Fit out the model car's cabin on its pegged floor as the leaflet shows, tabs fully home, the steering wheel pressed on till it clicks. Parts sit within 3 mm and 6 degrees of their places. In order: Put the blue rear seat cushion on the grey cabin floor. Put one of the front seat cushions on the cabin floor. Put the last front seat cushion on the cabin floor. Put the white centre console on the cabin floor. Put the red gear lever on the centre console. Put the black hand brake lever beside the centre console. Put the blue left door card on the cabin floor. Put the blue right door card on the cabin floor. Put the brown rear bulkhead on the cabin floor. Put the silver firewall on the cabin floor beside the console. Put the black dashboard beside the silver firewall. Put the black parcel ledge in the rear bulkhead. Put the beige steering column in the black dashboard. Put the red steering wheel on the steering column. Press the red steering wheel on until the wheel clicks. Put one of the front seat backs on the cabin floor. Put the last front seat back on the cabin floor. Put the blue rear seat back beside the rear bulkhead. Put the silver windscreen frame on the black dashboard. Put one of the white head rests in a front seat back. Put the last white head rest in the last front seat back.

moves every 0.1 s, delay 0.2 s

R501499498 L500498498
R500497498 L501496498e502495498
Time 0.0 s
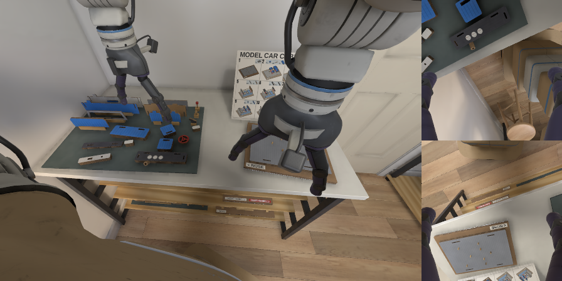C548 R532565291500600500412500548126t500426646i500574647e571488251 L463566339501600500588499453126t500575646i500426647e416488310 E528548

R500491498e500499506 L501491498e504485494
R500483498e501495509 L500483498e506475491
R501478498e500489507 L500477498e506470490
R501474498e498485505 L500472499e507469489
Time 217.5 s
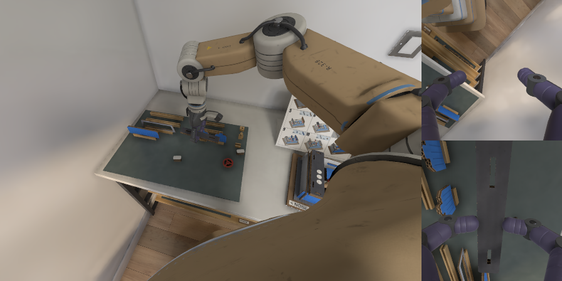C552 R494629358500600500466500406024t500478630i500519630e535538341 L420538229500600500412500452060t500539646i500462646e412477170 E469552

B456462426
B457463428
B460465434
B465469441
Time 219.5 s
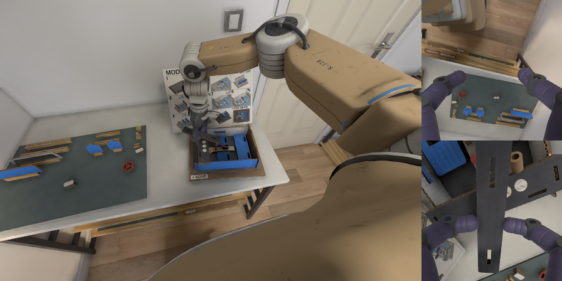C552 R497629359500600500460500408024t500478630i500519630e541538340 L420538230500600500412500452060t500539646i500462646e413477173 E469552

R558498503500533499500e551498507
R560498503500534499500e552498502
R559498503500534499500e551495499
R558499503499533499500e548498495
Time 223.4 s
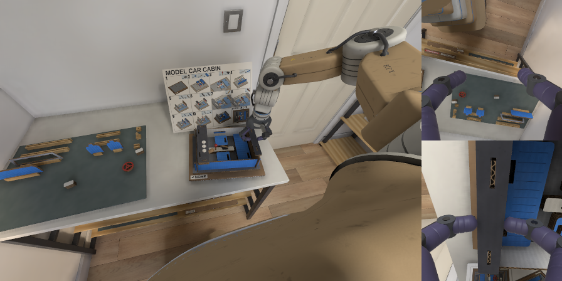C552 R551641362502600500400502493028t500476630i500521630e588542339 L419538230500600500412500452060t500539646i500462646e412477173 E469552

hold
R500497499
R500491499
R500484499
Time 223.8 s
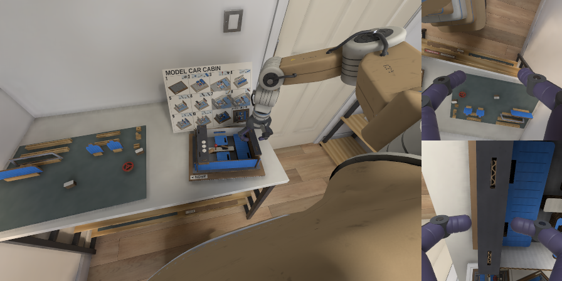C552 R551641362502600500400502493041t500470630i500528630e588542339 L419538230500600500412500452060t500539646i500462646e412477173 E469552

R500479498
R500478498
R500483499
R500487499
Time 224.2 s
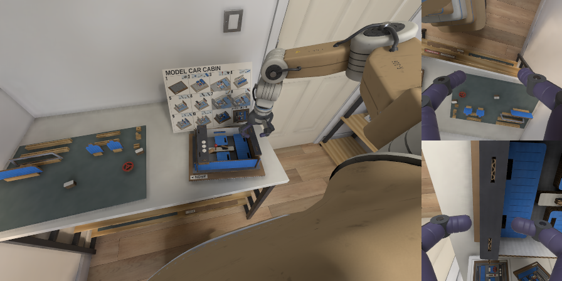C552 R551634362501600500400501493041t500471630i500528630e590540338 L419538230500600500412500452060t500539646i500462646e412477173 E469552

R500493499
hold
hold
hold
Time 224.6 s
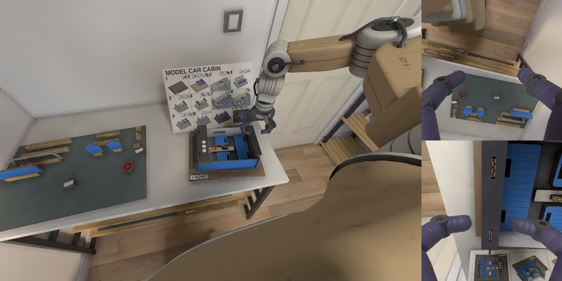C552 R551630362502600500400502493041t500471630i500528630e591538338 L419538230500600500412500452060t500539646i500462646e412477173 E469552

hold
Ri500500501
Rt500495506i500505506
Rt500482514i500519514
Rt500466516i500535516
Rt500467511i500538510
Rt500473502
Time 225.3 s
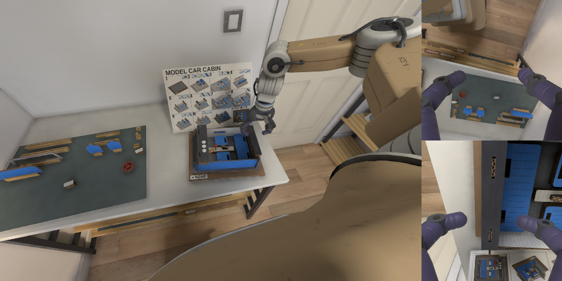C552 R551630362502600500400502493064t500459640i500540641e591538338 L419538230500600500412500452060t500539646i500462646e412477173 E469552

Rt500486499i500513499
hold
hold
R497498501500508500500t500505500i500494500
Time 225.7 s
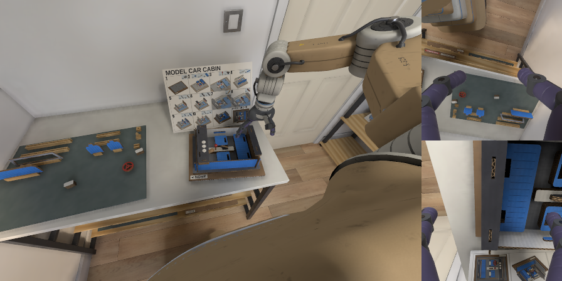C552 R551630362502600500400502493126t500426646i500573647e591538338 L419538230500600500412500452060t500539646i500462646e412477173 E469552

R494498503500518501500t500513500i500488500
R492498506500527501500i500488500
R490498507501533501500t500510500i500489500
R490499507501532500500t500506500i500489500
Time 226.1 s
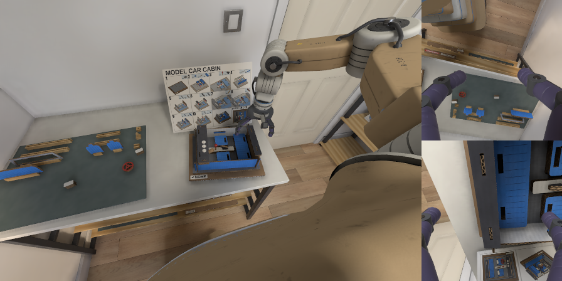C552 R549630363501600500401501512114t500434647i500565647e590538339 L419538230500600500412500452060t500539646i500462646e412477173 E469552

R491499506500527501500t500505500i500489500e489499505
R495499503500519501500t500505500i500489500e493495501
R497498502501512500500t500506500i500489500e494495502
R498498501501506500500t500507500i500489500
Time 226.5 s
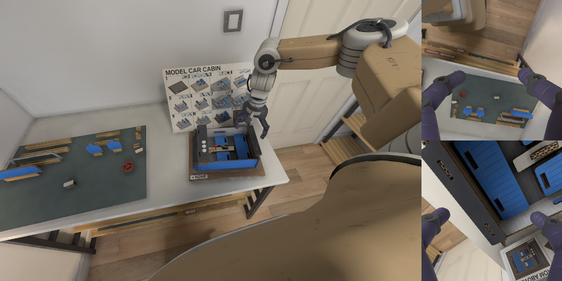C552 R545630367500600499415500553093t500443647i500552647e585539340 L419538230500600500412500452060t500539646i500462646e412477173 E469552

Rt500508500i500489500
Rt500508500i500488500
Rt500508500i500488500
Rt500508500i500488500
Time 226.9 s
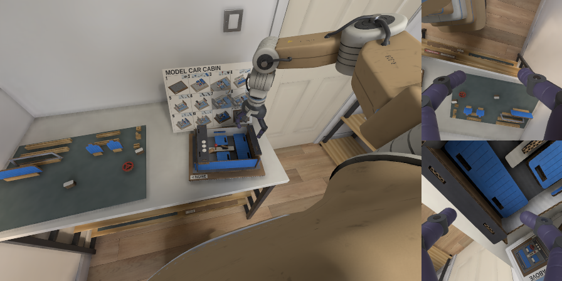C552 R544630368500600500420500560071t500452647i500540647e584537340 L419538230500600500412500452060t500539646i500462646e412477173 E469552

Rt500507500i500488500
R501498498t500511500i500494500
Rt500512500i500495500
Rt500512500
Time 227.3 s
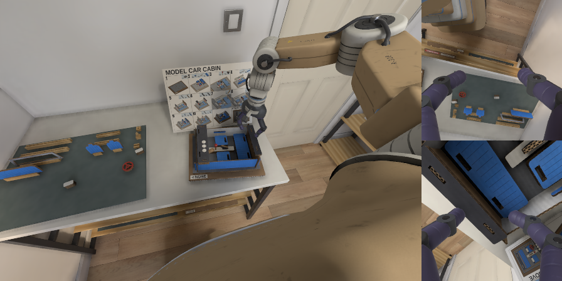C552 R545630367500600500420500560048t500461647i500526647e584537340 L419538230500600500412500452060t500539646i500462646e412477173 E469552

Rt500502499i500495499
Rt500504498i500491497
Rt500503499i500497499
Rt500507499i500495499 B502502502
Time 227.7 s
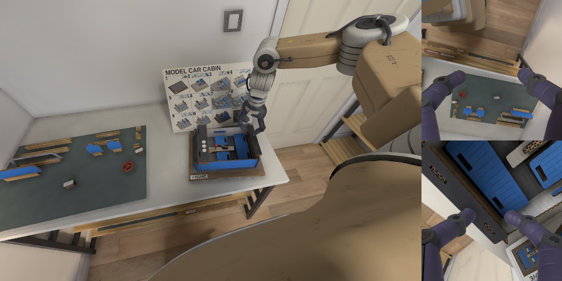C552 R545630367500600500420500560033t500472646i500522646e585537340 L419538230500600500412500452060t500539646i500462646e412477173 E469552

Rt500506499i500496499 B508508508
Rt500501501i500505501 B516517517
B523525526
B530533534
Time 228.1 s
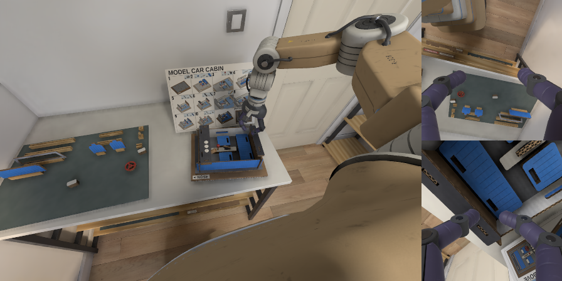C552 R544630368500600500420499560020t500479645i500516645e585537340 L419537230499600500412500452060t500539646i500462646e411477174 E469552

Ri500503501 B535538539
B539544544
B540545545
B541545546
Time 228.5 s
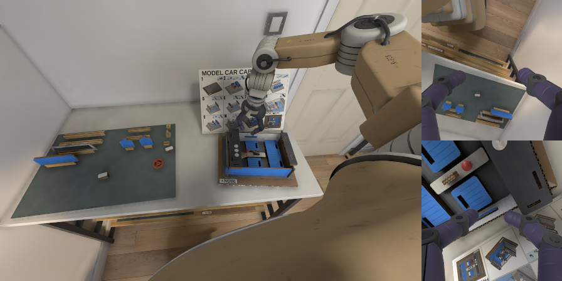C552 R544630367500600500420500560029t500477646i500522646e588537338 L419538230500600500412500452060t500539646i500462646e413477174 E469552

B539542544
B535538539
B530533533
B523526526
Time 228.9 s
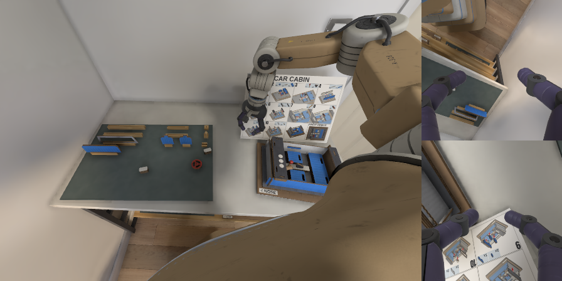C552 R545630367500600500420500560029t500477646i500523647e590537338 L420538230500600500412500452060t500539646i500462646e415477173 E469552

B516518518
B508508509
hold
hold
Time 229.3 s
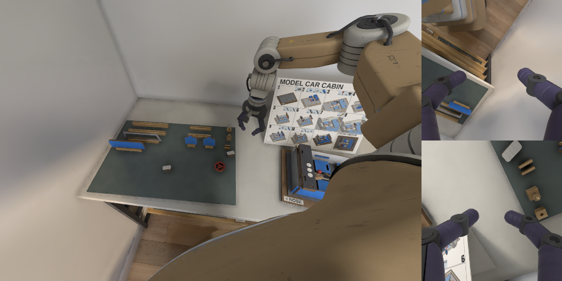C552 R546630367500600500420500560029t500477646i500523647e588537340 L420538229500600500412500452060t500539646i500462646e414477172 E469552

hold
hold
hold
hold
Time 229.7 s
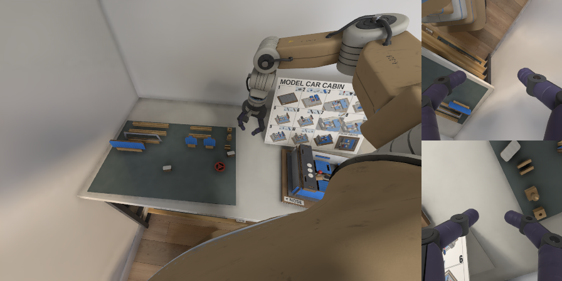C552 R545630367500600500420500560029t500477646i500523647e584537340 L419538230500600500412500452060t500539646i500462646e412477173 E469552

hold
R493503505
R484508513
R473514521499499499500
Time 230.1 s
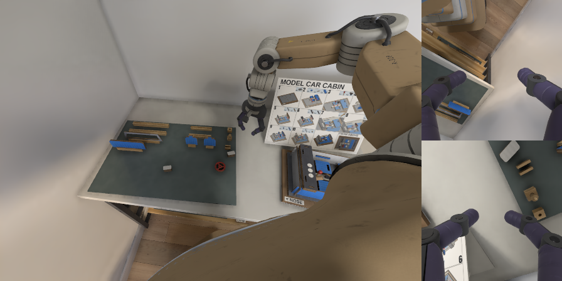C552 R544630368500600500420500560029t500477646i500523647e584537340 L419538230500600500412500452060t500539646i500462646e412477173 E469552

R468519526
R472521522
R480522516
R490519508501499500500
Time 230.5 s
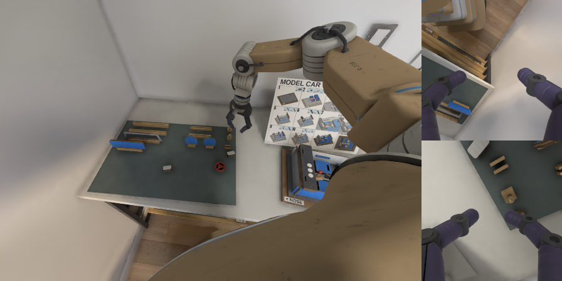C552 R533638377501600498419502559029t500477646i500523647e568542343 L419538230500600500412500452060t500539646i500462646e412477173 E469552

R498513502
R500506499
R501501499
hold
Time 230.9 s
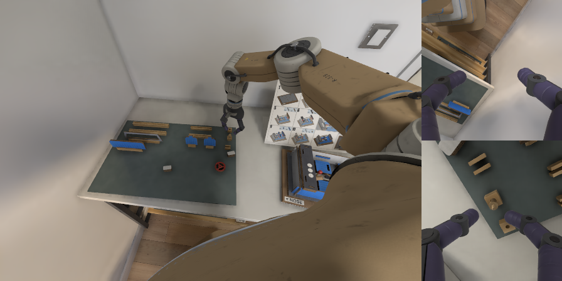C552 R529645381501600498419502558029t500477646i500523647e555549342 L420538230500600500412500452060t500539646i500462646e412477173 E469552

hold
R500507499501500501500
R500516499
R500516498501500501500
R500512498
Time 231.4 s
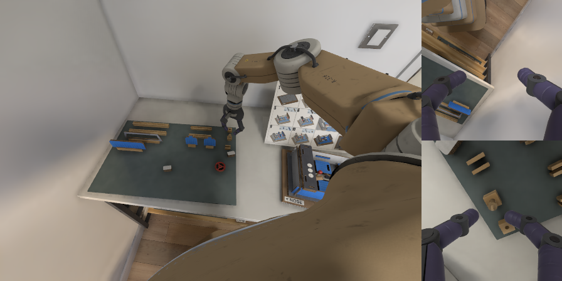C552 R529647381501600499419501558029t500477646i500523647e555550342 L420538230500600500412500452060t500539646i500462646e412477173 E469552

R500506499
hold
hold
hold
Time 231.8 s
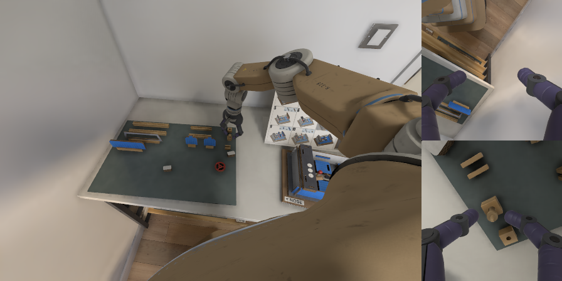C552 R529653381500600500419500558029t500477646i500523647e554554341 L420538230500600500412500452060t500539646i500462646e412477173 E469552

Rt500505500i500495500
hold
Rt500505500i500495500
Rt500505500i500495500
Rt500505500i500495500
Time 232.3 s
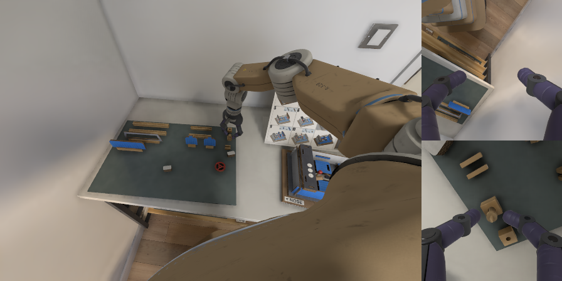C552 R529653381500600500419500558023t500480646i500520647e554554341 L420538230500600500412500452060t500539646i500462646e412477173 E469552

Rt500505500i500495500
Rt500505500i500495500
Rt500505500i500495500
Rt500503499i500496498
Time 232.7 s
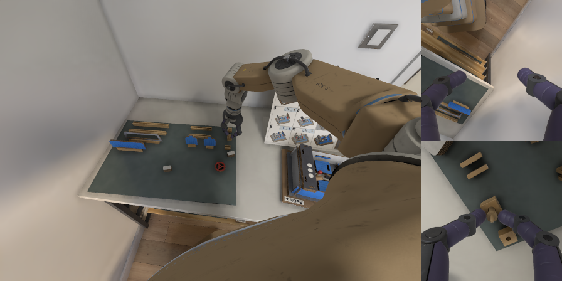C552 R529653381500600500419500558012t500486646i500514647e554554341 L420538230500600500412500452060t500539646i500462646e412477173 E469552

Rt500505497i500491496
R501494498
R501486498t500507497i500490496
R501475499
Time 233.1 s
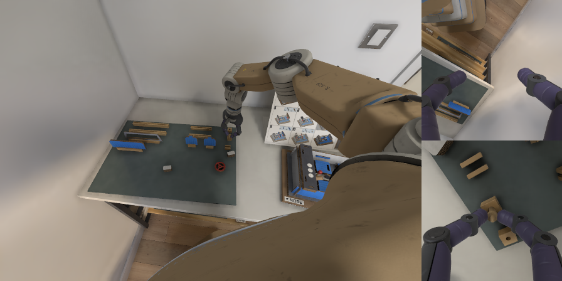C552 R529653381500600500419500558009t500488646i500513647e554554341 L420538230500600500412500452060t500539646i500462646e412477173 E469552

R500465499
R501459498e509473505
R501457498e507472504
R501460498e505476501
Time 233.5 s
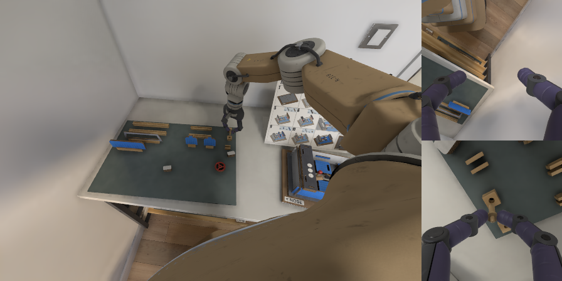C552 R529643381500600501419499558008t500488646i500513647e558548343 L420538230500600500412500452060t500539646i500462646e412477173 E469552

R501468498
R501476498
R500483498
R500490499
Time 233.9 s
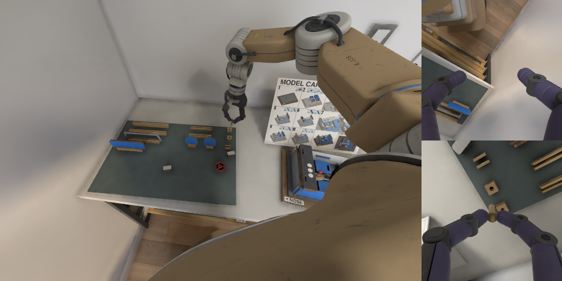C552 R529627381500600501419499558008t500488646i500513647e562537343 L420538230500600500412500452060t500539646i500462646e412477173 E469552

hold
hold
hold
hold
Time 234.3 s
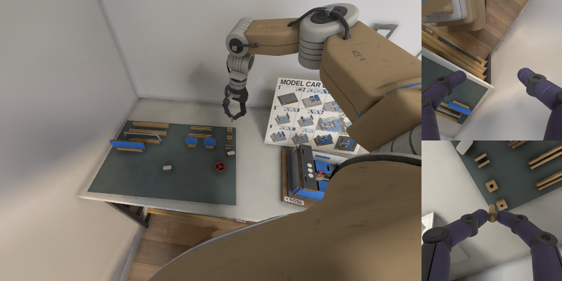C552 R529623381500600500419500558008t500488646i500513647e563535343 L420538230500600500412500452060t500539646i500462646e412477173 E469552

hold
B497498492
B492496479
B486493465
B480489452
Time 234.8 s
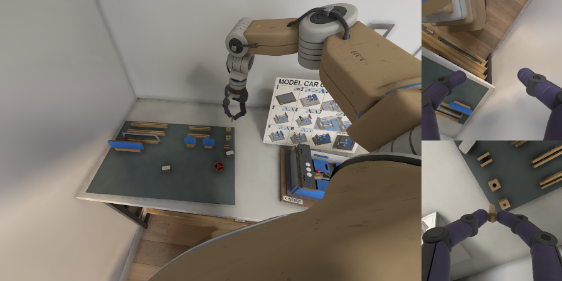C552 R529623381500600500419500558008t500488646i500513647e562535344 L420538230500600500412500452060t500539646i500462646e413477172 E469552

B476487442
B473486435
B471485428
B470485428
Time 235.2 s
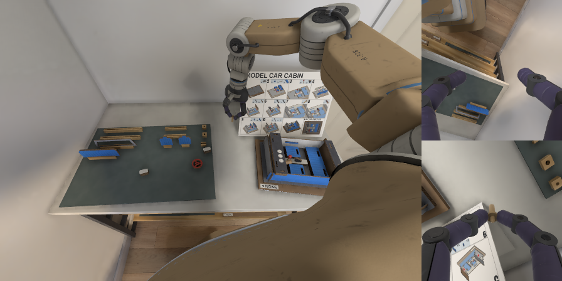C552 R529623381500600500419500558008t500488646i500513647e559535345 L420538229500600500412500452060t500539646i500462646e412477170 E469552

B471486429
B474487436
B477488443
B481490455
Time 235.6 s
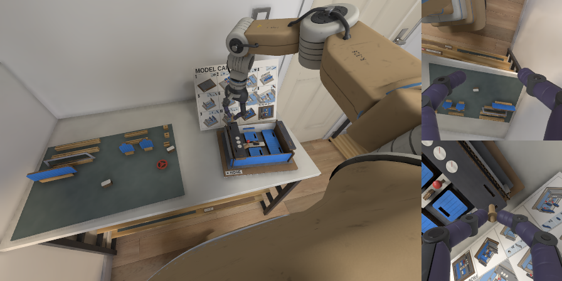C552 R529623381500600500419500558008t500488646i500513647e558535345 L420538230500600500412500452060t500539646i500462646e412477171 E469552

B486492467
B493496483
R499498499
hold
